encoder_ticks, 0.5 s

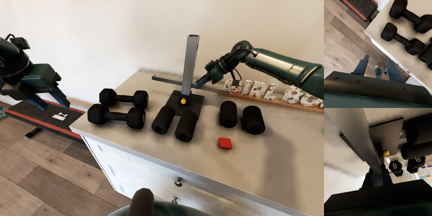R joints 90 47 -88 68 -63 62 132, 629 -238 132, 31 56 -77, -88 48 -1, 20. L joints 108 61 -86 116 -87 94 55, 441 257 209, 28 0 -96, 0 -100 0, 51. Torso joints 419. Base. Head -7 40. Camera 114 -10 442, 76 -9 -64, -12 -99 0
3074,2583,1047,2818,1333,2757,3553,20,3271,2744,1075,3366,1059,3123,2670,51,419,0,0,2048,1970,2504

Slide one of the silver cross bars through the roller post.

3072,2577,1048,2816,1334,2753,3554,0,3271,2745,1075,3366,1059,3123,2670,51,419,0,0,2048,1969,2503
